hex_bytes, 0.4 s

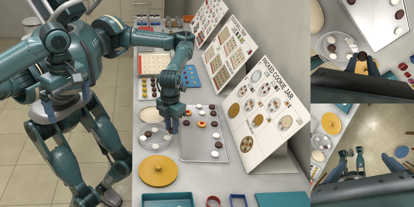R -232 490 629, 0 100 0, -60 0 -80, 110. L 73 718 798, 9 99 -9, 65 -12 -75, 29. Base. Camera 821, 1 60 80, 100 -1 0

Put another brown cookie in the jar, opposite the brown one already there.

80080080080080080000074661890D7718366A6BE9800800800
